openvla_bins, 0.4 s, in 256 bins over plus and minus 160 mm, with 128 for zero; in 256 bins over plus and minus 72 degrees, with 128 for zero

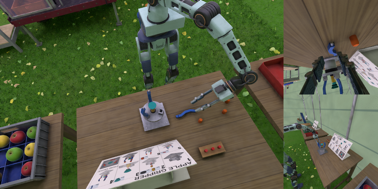R 314 61 872, -71 53 46, 29 82 -50, 41. Base. Camera 1725, -12 -49 -86

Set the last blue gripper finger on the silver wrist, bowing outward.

105 146 143 128 128 128 56 128 128 128
